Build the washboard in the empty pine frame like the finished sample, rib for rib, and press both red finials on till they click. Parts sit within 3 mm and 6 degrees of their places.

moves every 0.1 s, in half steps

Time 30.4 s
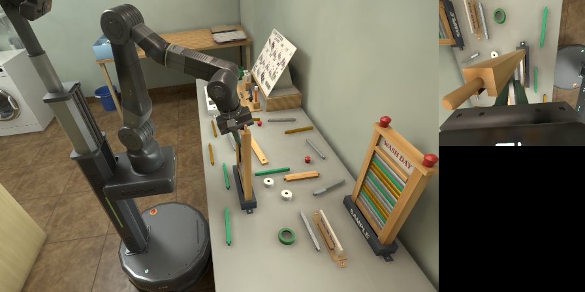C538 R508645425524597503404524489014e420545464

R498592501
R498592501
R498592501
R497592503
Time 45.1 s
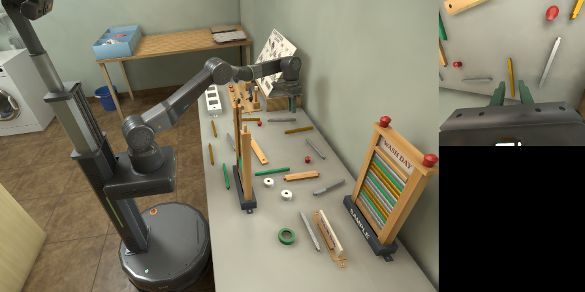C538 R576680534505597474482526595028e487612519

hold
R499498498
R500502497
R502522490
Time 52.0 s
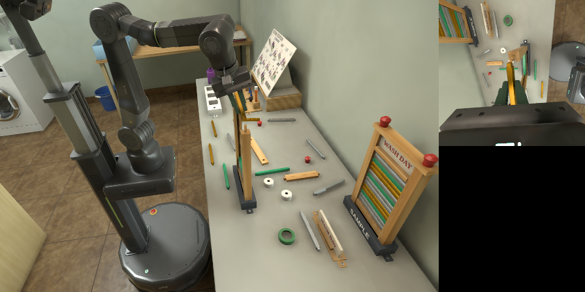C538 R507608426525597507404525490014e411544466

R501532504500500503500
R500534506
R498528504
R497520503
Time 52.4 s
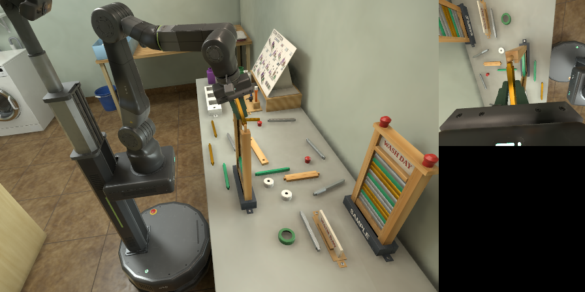C538 R508615426524597507403524490014e413544466

R497516500
R500512497
R500508494499500498500
R499504496496500498500
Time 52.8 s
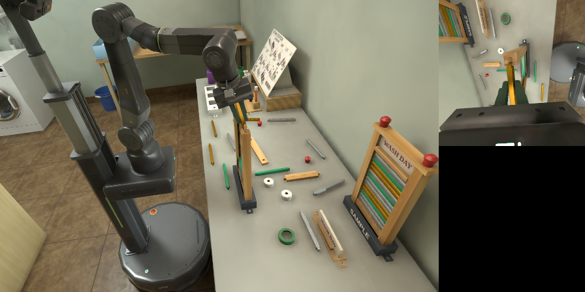C538 R508618426524597506404525490014e413544466

R499504498494500500500
R498504501494500500500
R500504503
R498502501
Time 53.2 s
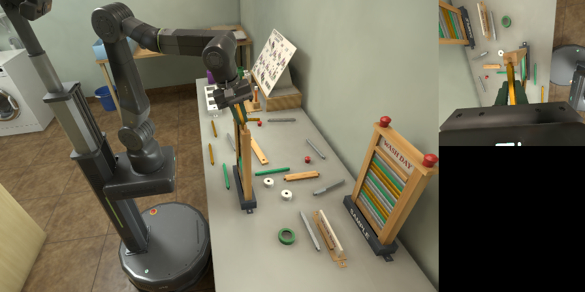C538 R508619426524597503404525489014e413544466

hold
hold
hold
R498520501
R498544501
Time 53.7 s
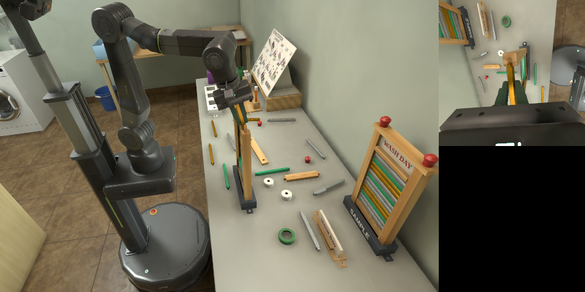C538 R508621426524597503404525489014e413544466

R498568501
R498584501
R498594501
R498596501
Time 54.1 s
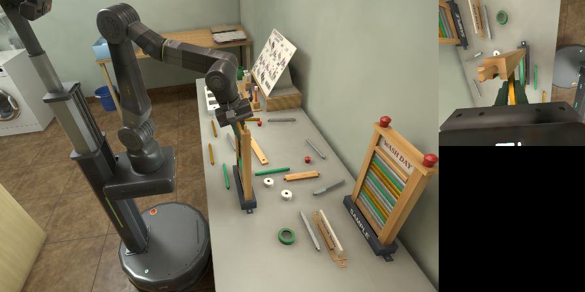C538 R508638426524597503404524489014e418545464

R498596501
R498594501
R498594501
R498592501
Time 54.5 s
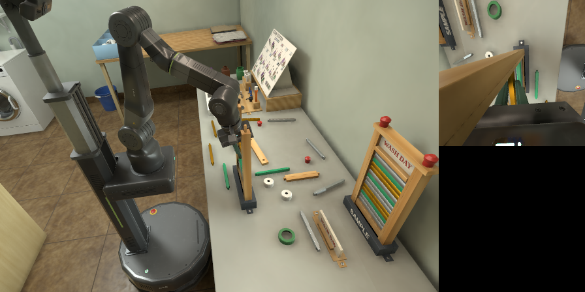C538 R508658426524597503404524489014e428547461

R498584501
R498572501
R498554501
R498536501499500498514
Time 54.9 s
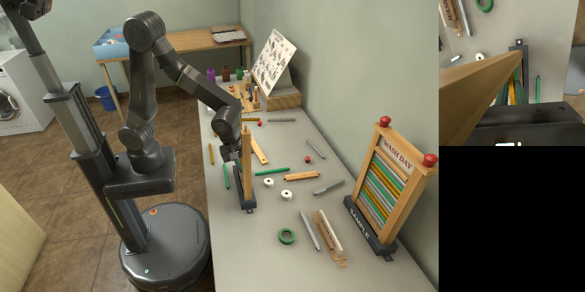C538 R508674426524597503404524489014e438551458

R498516501
hold
hold
hold
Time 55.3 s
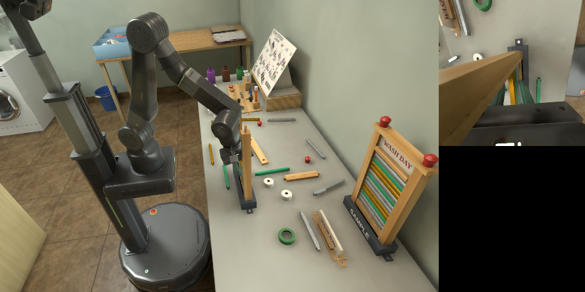C538 R508677426525597503404525489028e439552458

hold
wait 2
R498472501
R498442501
R498408504
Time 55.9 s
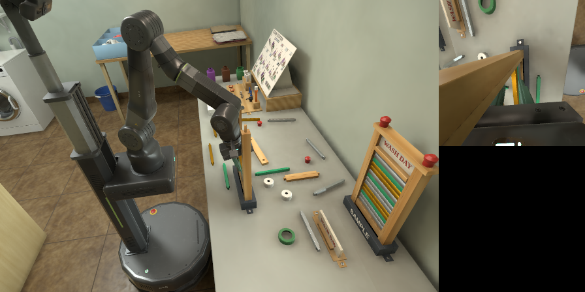C538 R508669426525597503404525489028e435550459

R500388506
R505374512
R510370520
R520374535
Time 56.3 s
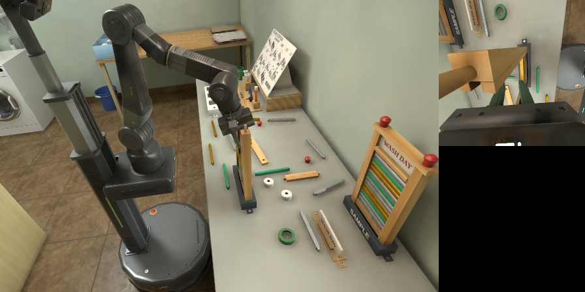C538 R510642429525597502404525489028e421546464

R530382549
R544404571
R555430590501498502500
R566468605500488503500
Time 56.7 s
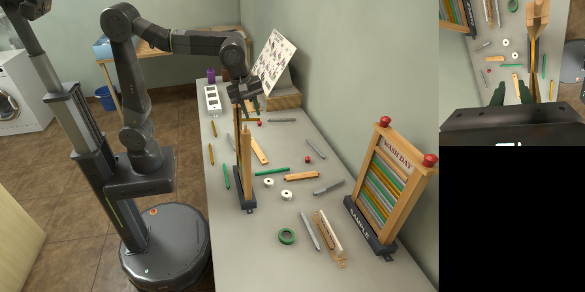C538 R520623445524597503404524488028e418545468

R568498613498474504500
R566520615498464504500
R561534614500460503500
R554544615500456503500
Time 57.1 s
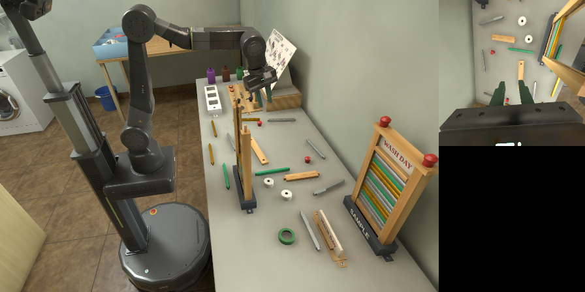C538 R534628470519598507410521463028e431548473

R545548618500452503500
R534554620501450502500
R524558621503448500500
R511560618503448500500
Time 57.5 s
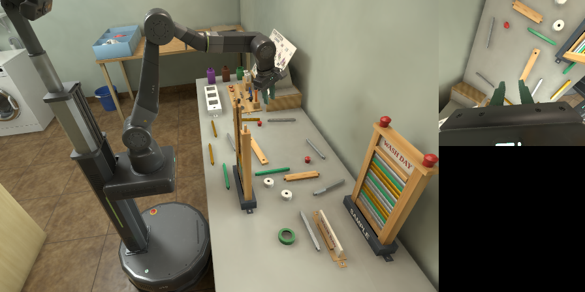C538 R541640495514598513429519432028e443553481

R500564618503448500500
R490566616504448499500
R480568614506450498500
R472570610506454498500
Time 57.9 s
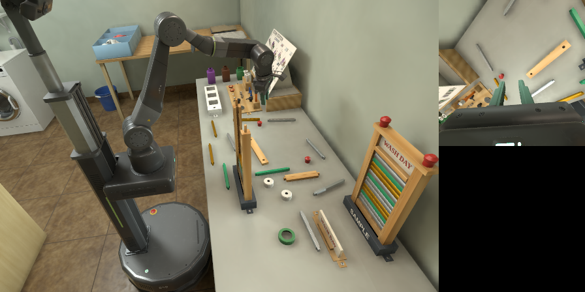C538 R538655520508598520459521411028e450558491

R465572608506456498500
R463572607506458498500
R463570607506462498500
R466566597503474497500
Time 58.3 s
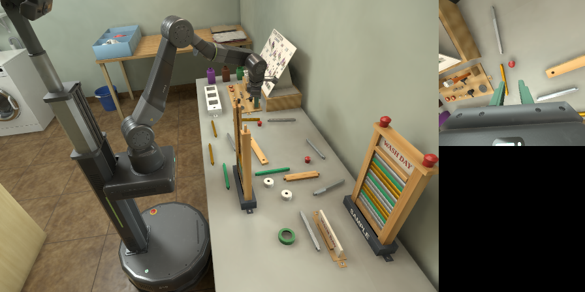C538 R531670543503597524486525404028e454564502

R469560586503486497500
R478546562
R485532537
R493516514
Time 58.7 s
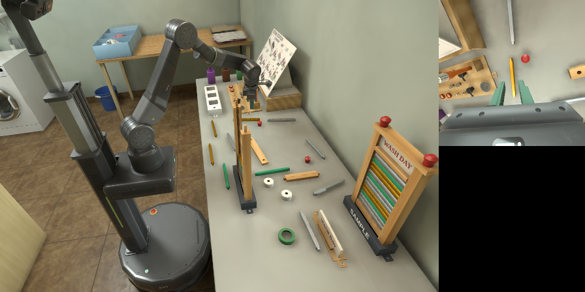C538 R527680555503597525490525404028e455568510

R497504503
hold
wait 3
R499496496
hold
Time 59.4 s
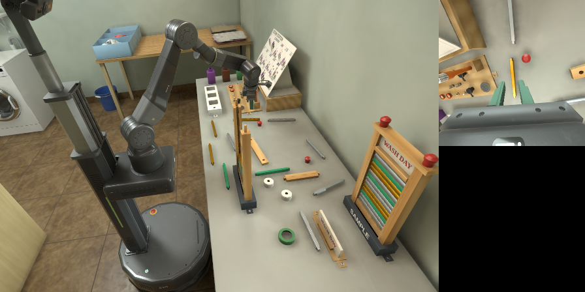C538 R527680555503597525490526404028e455569511

R499498496
hold
hold
R497522503
R497548508500498500500
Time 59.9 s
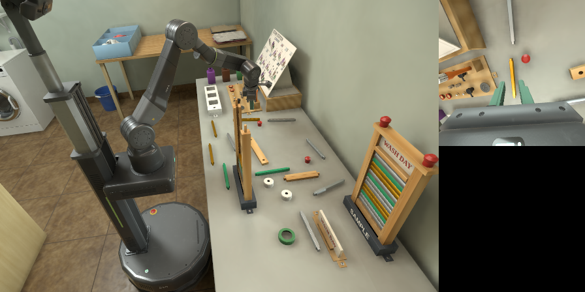C538 R527681555503597526490526404028e456569511

R498572515
R497580518
R497576518
R498562515
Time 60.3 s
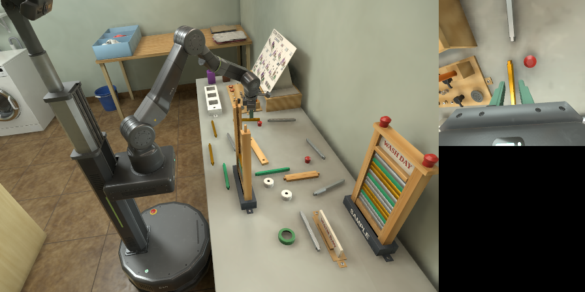C538 R527698559502597525491525404028e462577517

R498546510
R500530506
R500514503
hold
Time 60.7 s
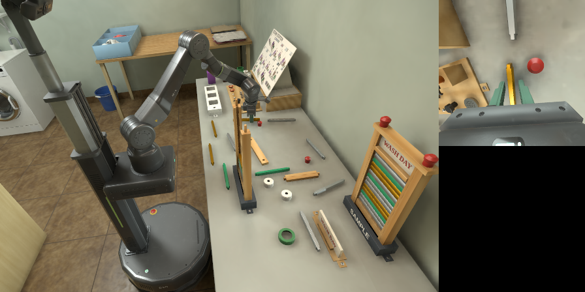C538 R527705561503597525491526404028e465582521

hold
R497498497500500500472
hold
hold
hold
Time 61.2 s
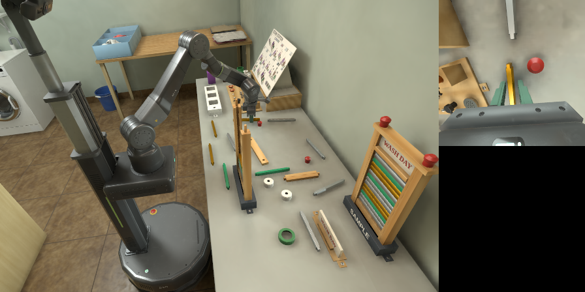C538 R527705561503597525491525404015e465582521

hold
hold
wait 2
R499472496
R498442491
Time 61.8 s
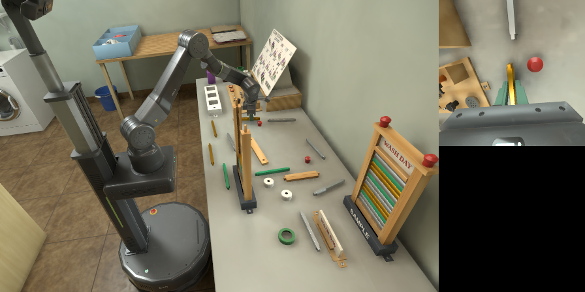C538 R527702561503597525491525404014e464581520

R495416467
R492404443
R491398423
R487402413
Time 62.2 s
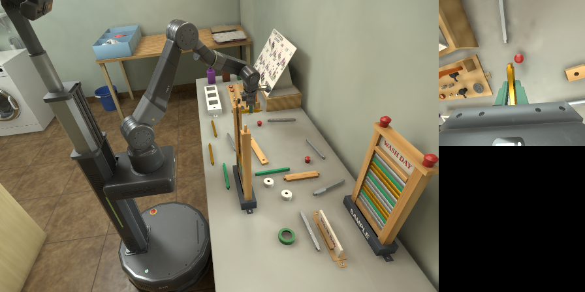C538 R525682548503597526491526404014e456569509

R486404406
R486406403
R488406401498504501500
R489406403498512501500
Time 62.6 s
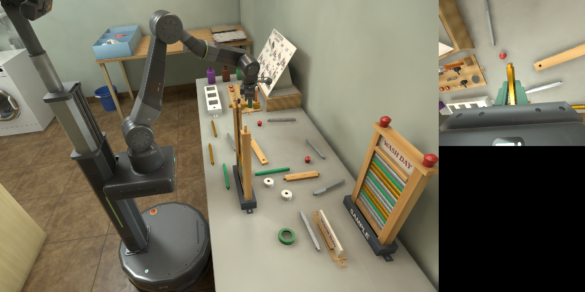C538 R523662528503597525489526404014e446557495

R488406404497522503500
R486408403495532504500
R488408401495538504500
R488410399497542503500
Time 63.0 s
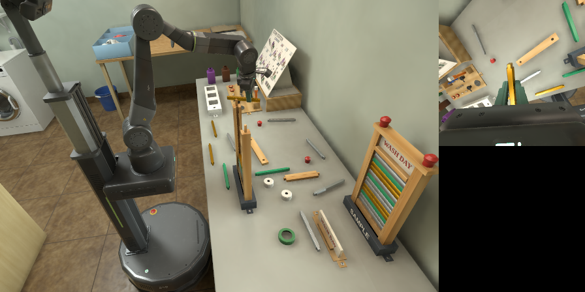C538 R520643507507597522466523409014e433550483

R488410396497544503500
R487412397497546503500
R485416396497548503500
R486420393498548501500
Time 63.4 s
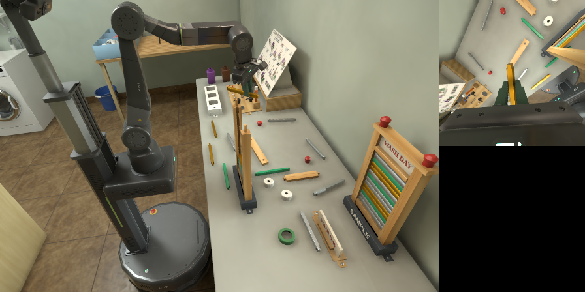C538 R517624485512598518437521426014e421546475

R486422390498548501500
R484426388498550501500
R482432385500548500500
R481438381502546499500
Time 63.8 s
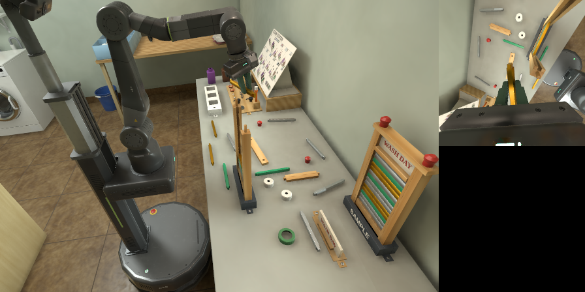C538 R514609461517598513415522452014e413544471

R479446380502544499500
R479452377502542499500
R478468375502540499500
R479488382500534497500
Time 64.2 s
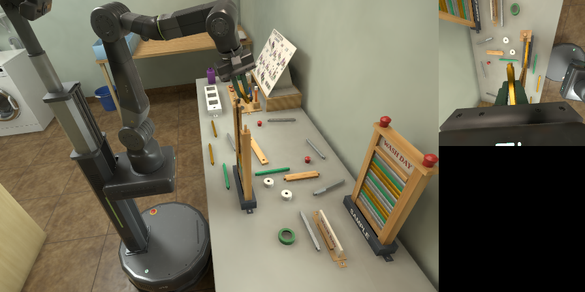C538 R509601435522597509405523480014e411544468

R483516414500524497500
R490538450500516500500
R497540479500508500500
R500528494
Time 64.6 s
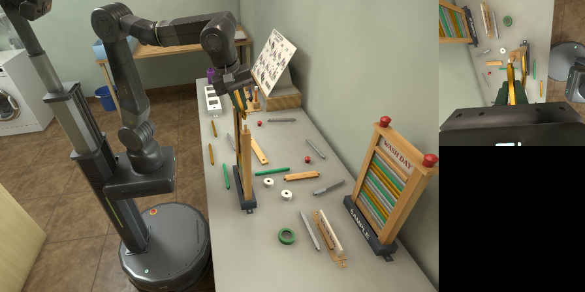C538 R508607425524597507403524490014e413544466

R498512501
hold
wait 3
R498500504
hold
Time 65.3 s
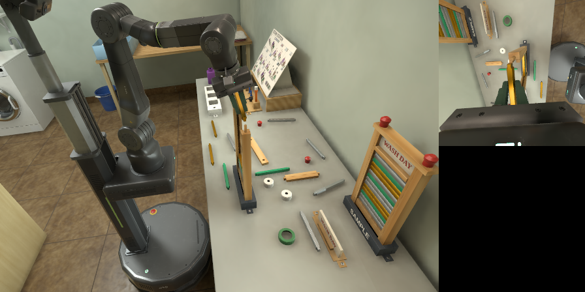C538 R508608425524597507404524490014e413544466

R498500504
hold
hold
hold
R498514501
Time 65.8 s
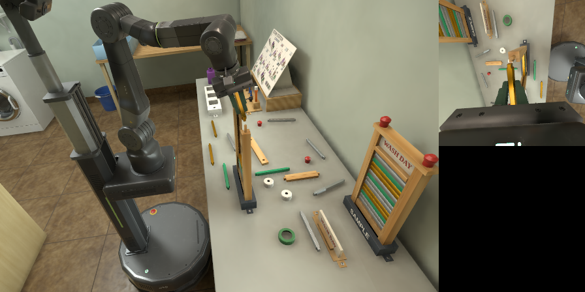C538 R508609426524597507404524490014e412544466

R500530503500500503500
R500534506
R498530504
R497522503
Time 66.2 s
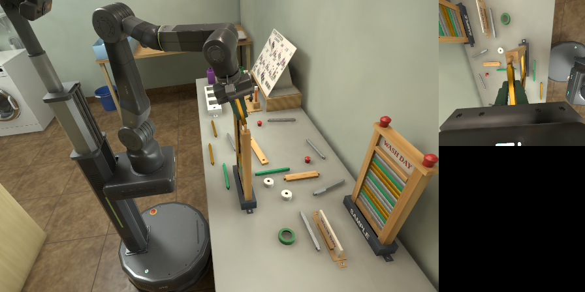C538 R508615426522597507403523490014e414544466

R500516500
R500510497
R499508493497500500500
R499506496494500500500
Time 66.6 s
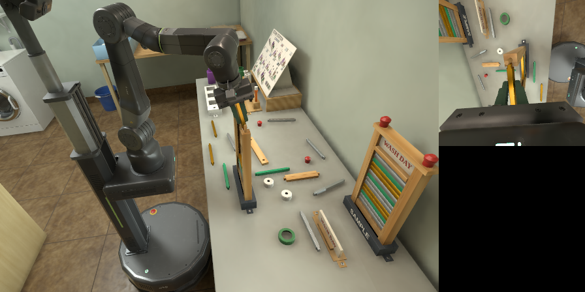C538 R508618425522597506403523490014e414544465

R500504500494500500500
R498504501496500498500
R498504501496500498500
hold
